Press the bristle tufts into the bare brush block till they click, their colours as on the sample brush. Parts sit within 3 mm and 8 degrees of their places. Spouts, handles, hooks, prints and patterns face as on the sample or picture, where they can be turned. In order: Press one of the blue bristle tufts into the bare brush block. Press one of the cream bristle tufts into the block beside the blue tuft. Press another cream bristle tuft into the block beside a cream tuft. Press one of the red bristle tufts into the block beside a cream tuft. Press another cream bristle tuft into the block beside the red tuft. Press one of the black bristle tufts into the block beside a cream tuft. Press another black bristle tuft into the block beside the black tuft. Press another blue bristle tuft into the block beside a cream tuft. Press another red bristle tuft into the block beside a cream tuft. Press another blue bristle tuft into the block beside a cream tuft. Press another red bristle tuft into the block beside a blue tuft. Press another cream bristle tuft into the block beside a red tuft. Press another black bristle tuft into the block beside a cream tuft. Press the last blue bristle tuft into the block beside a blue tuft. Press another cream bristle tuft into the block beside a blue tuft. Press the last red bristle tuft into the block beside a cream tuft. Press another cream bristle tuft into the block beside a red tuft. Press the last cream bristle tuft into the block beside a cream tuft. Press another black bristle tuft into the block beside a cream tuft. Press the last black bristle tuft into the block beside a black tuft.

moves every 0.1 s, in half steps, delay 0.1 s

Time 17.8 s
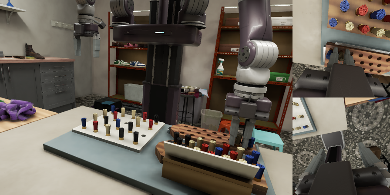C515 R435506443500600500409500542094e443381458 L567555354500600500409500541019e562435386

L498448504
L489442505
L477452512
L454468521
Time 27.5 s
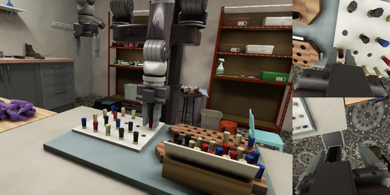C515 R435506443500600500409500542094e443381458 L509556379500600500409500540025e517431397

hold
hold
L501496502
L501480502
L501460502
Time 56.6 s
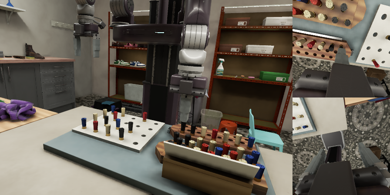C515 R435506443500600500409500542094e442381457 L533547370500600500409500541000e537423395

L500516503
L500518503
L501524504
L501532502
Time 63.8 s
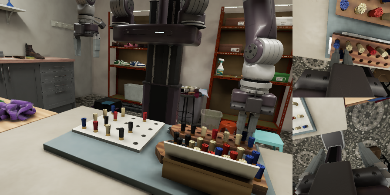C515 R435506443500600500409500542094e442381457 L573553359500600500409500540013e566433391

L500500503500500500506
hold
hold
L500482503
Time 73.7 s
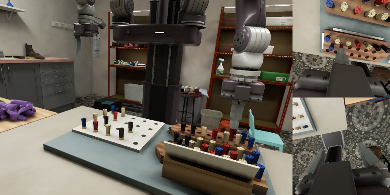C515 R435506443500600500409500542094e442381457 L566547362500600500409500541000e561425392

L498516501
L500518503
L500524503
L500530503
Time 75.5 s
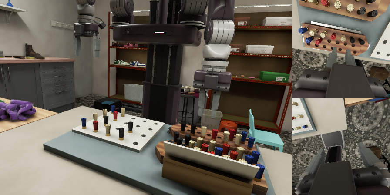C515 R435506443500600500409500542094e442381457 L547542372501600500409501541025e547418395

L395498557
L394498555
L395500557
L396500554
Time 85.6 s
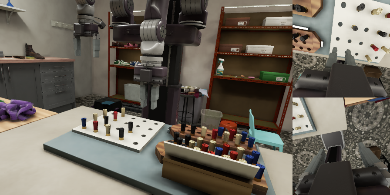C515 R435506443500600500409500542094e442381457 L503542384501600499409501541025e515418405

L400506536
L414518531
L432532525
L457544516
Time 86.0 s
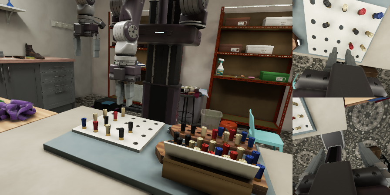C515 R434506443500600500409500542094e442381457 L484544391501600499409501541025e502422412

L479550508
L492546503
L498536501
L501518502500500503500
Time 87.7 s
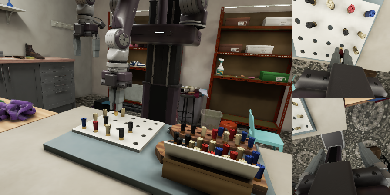C515 R434506443500600500409500542094e442381457 L478547393500600499409500541013e499427413

L584460476
L602480467
L610494464
L613500464
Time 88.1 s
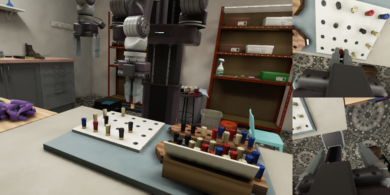C515 R434506443500600500409500542094e442381457 L495540387499600500409499541013e509417409

L613500464
L613498464
L613498464
L614500466
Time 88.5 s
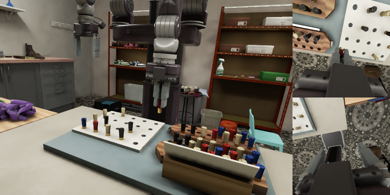C515 R435506443500600500409500542094e442381457 L518540380499600500409499541013e524415401

L613500464
L613502464
L610508467
L592520473
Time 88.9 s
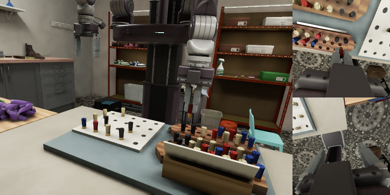C515 R435506443500600500409500542094e442381457 L540540372499600500409499541013e541416396

L566530479
L539538489
L519536496
L507522500499500498500
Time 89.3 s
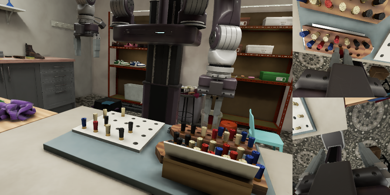C515 R435506443500600500409500542094e442381457 L552547368499600500409499541013e552422393

L501506502
hold
hold
L498500501
L498504501
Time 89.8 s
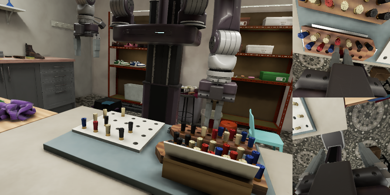C515 R435506443500600500409500542094e442381457 L553549368500600500409500541013e552425392

L500510503
L500514503
L500514503
L500512503
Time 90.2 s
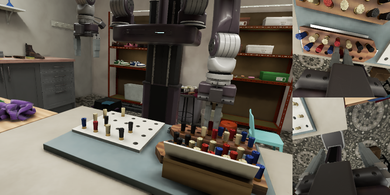C515 R435506443500600500409500542094e442381457 L553551368500600500409500541013e552427392

L501510502
L501506502
hold
L500502503
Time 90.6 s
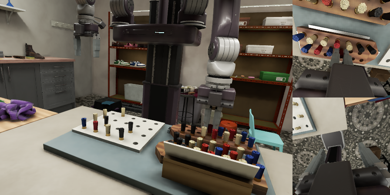C515 R435506443500600500409500542094e442381457 L553553368500600500409500541013e552429391

hold
L501498502
hold
hold
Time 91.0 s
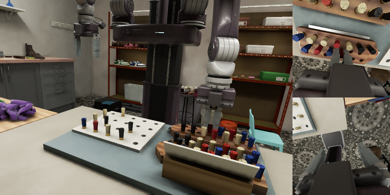C515 R435506443500600500409500542094e442381457 L553553368500600500409500541013e552429391

hold
L501498502500500500510
L501498502500500500506
hold
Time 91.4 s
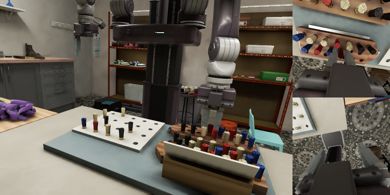C515 R435506443500600500409500542094e442381457 L553553368500600500409500541021e552429391

L500476503
L498452504
L497454502
L498474501500500500481
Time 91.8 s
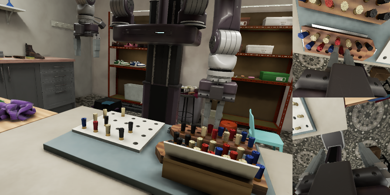C515 R435506443500600500409500542094e442381457 L553547368500600500409500541019e552425392

L500494500
hold
L501504502
L501506502
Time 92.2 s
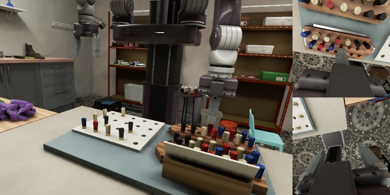C515 R435506443500600500409500542094e442381457 L553546368500600500409500541000e552422393

L500510503
L500512503
L500516503
L500518503
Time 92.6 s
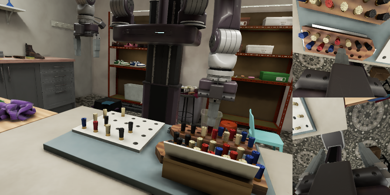C515 R435506443500600500409500542094e442381457 L553548368500600500409500541000e552424392

L500526503
L501532502
L501534502
hold
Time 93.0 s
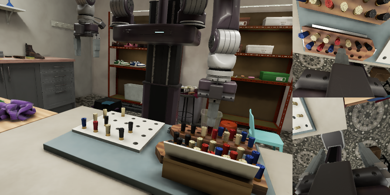C515 R434506444500600499409500542094e442381457 L553548368500600500409500541000e552425392

hold
L500502503
L500476503
L490466500
L475468503
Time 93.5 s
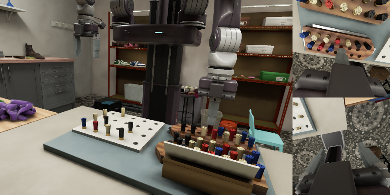C515 R435506443500600500409500542094e442381457 L552546368500600500409500541000e552424393

L449480505
L424486501500500500525
L405494495
L396498497
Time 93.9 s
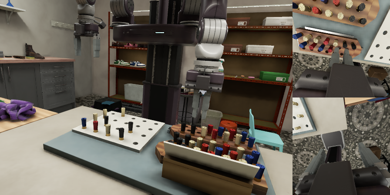C515 R435506444500600500409500542094e442381457 L541542368500600500409500541025e545420394

L392500498
L392498498
L393498499
L393498499
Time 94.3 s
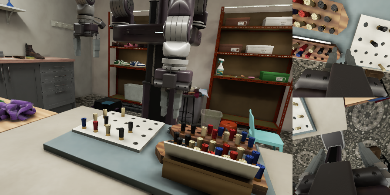C515 R435506443500600500409500542094e442381457 L519543366501600500409501540025e530421395

L392498498
L390498496
L390500496
L396506497
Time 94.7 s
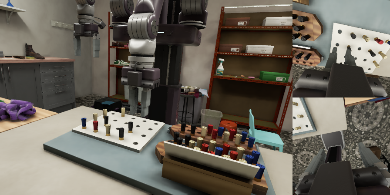C515 R435506443500600500409500542094e442381457 L496543366501600500409501540025e516425399

L412518498
L429532498
L454544499
L477552499
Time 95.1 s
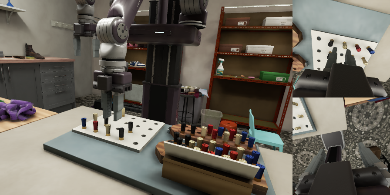C515 R434506443500600500409500542094e442381457 L479548365501600500409501540025e506435401

L493546500
L500536500
L503518500
hold
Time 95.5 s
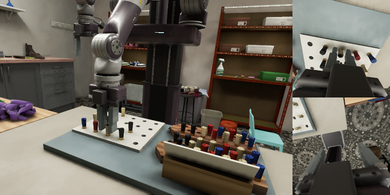C515 R434506443500600500409500542094e442381457 L477557365501600500409500541025e504445401

hold
L501500502
hold
hold
L503498500500500500475
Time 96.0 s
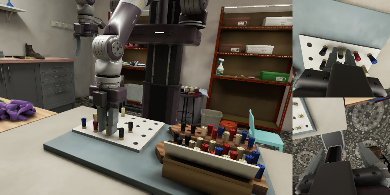C515 R434506443500600500409500542094e442381457 L477557365500600500409500541025e504446401

hold
hold
hold
L501494502
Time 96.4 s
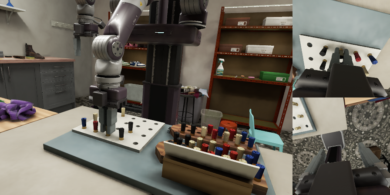C515 R434506443500600500409500542094e442381457 L477557365500600500409500541013e504446401

L501478502
L502458503
L512434503
L529424506
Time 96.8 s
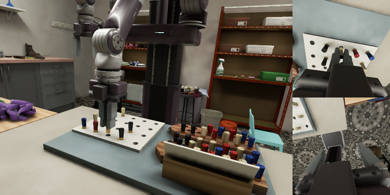C515 R434506443500600500409500542094e442381457 L477551365500600500409500541013e504442401

L559436506
L589458509
L610480511
L617494511
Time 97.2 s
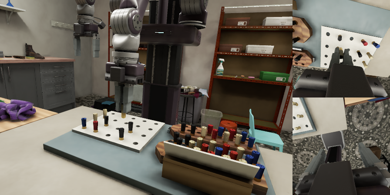C515 R434506443500600500409500542094e442381457 L491540366500600500409500541013e510426401

L619500514
L619500514
L621500513
L621500513
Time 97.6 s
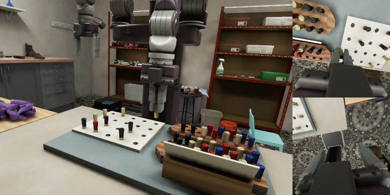C515 R435506443500600500409500542094e442381457 L515540368499600500409499541013e524419398

L621502513
L615506512499500498500
L594520510
L570532508
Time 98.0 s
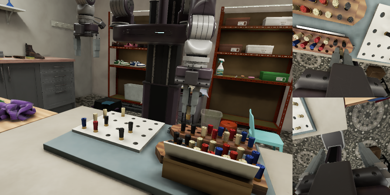C515 R435506443500600500409500542094e442381457 L538541371499600500409499541013e540417395

L542538506
L520536503
L506524501
hold
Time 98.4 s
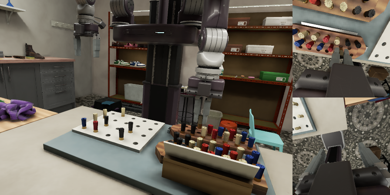C515 R435506443500600500409500542094e442381457 L546548371500600500409500541013e547423393

hold
hold
L500500503
L500506503
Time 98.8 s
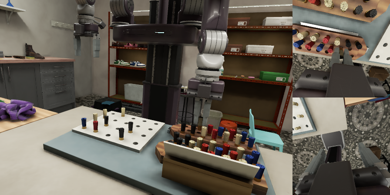C515 R435506443500600500409500542094e442381457 L546549371500600500409500541013e547424393

L501512502
L501514502
L501514502
L500512503
